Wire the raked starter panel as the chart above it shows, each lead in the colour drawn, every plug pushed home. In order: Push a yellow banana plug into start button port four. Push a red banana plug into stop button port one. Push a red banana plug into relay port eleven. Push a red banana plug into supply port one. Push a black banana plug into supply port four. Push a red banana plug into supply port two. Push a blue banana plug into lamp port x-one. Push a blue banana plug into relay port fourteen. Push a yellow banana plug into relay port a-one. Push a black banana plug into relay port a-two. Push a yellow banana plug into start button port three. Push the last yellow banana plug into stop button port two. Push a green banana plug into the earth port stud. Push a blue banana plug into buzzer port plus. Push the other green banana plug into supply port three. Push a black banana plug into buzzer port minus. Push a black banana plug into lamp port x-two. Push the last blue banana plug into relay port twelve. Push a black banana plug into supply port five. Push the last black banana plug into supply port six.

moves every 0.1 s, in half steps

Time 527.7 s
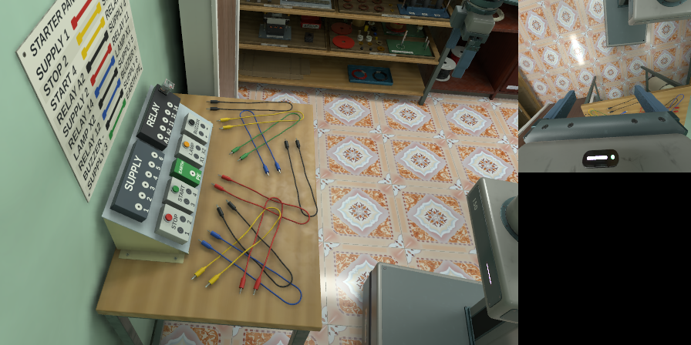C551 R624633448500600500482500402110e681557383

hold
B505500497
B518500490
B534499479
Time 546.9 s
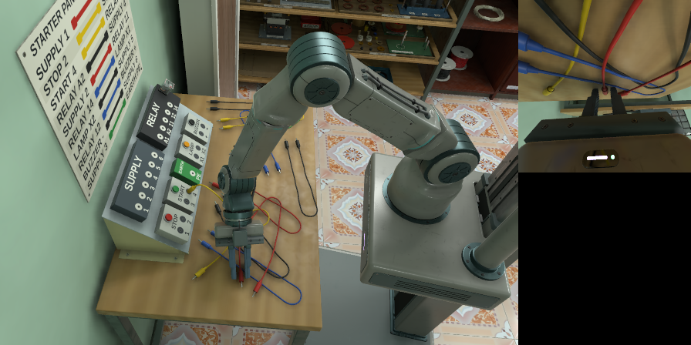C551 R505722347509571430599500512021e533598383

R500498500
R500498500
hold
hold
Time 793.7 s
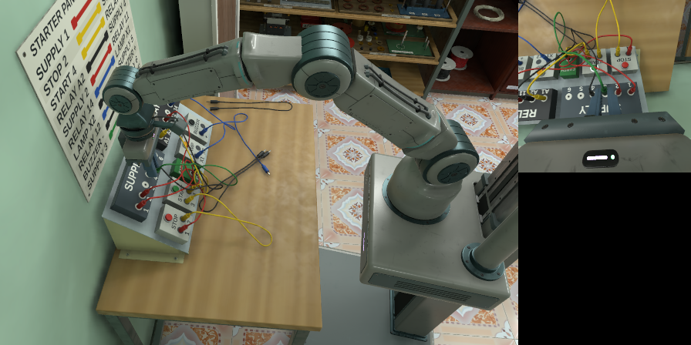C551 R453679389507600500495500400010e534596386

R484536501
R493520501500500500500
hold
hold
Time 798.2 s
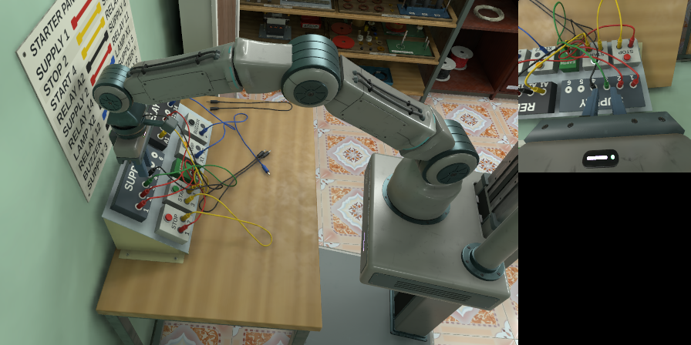C551 R449677392506600500495500400021e531602387

R525444568500494509500
R529478592500492513500
R532498604499494515500
R531500606499494515500
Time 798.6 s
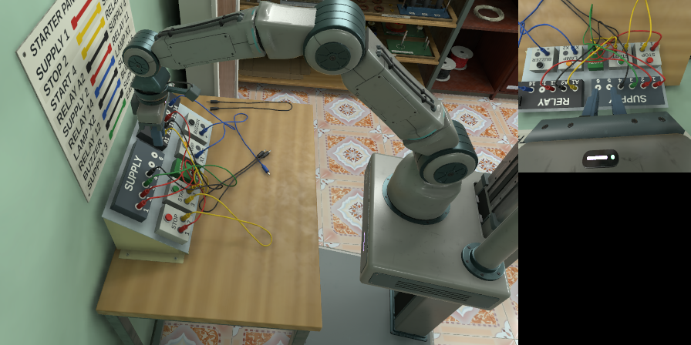C551 R455672412496600500500500400021e539590395

R531500606500494518500
R530500605500496518500
R530500603500496518500
R530502603500496518500
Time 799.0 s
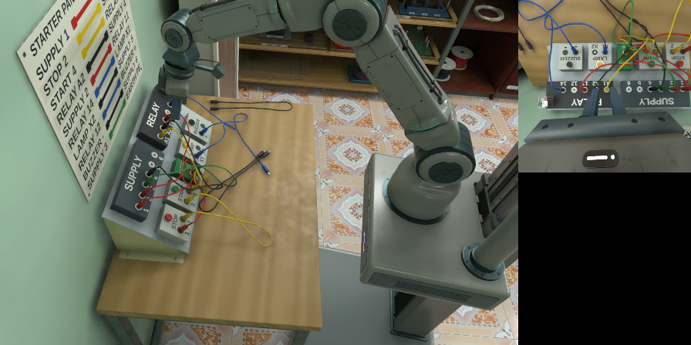C551 R461672434483598499504500400021e548583406

R530504603499496520500
R530510605499496520500
R529518602499494521500
R529528601499494521500
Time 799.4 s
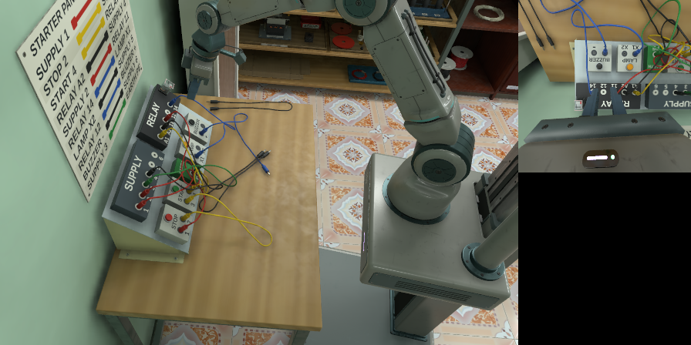C551 R467675456468595497508500400021e555580419

R529536596499496521500
R527544593500496524500
R525552587500496524500
R524560585498496523500e531538592
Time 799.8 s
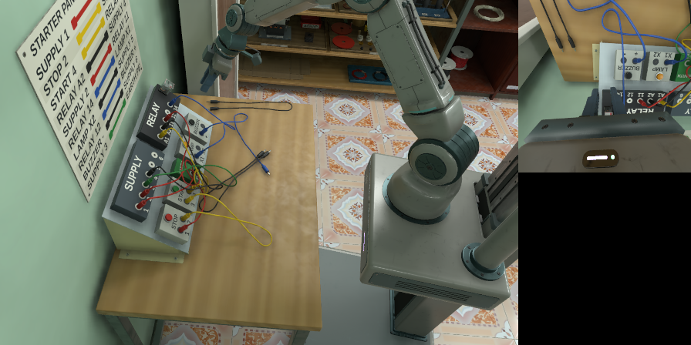C551 R472683474454589495511500401021e561584436

R521568577497494525500e536550601
R519574571497494525500
R518582564497496525500
R514586553497496525500
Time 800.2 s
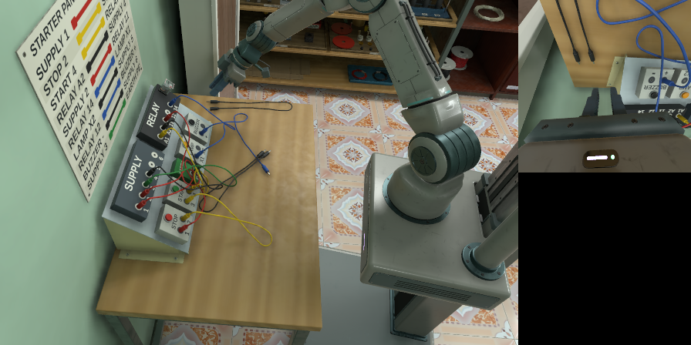C551 R476701491437577491514500401021e570597458

R511582538497496521500
R506572525499498515500
R501558512500498509500
R500542504
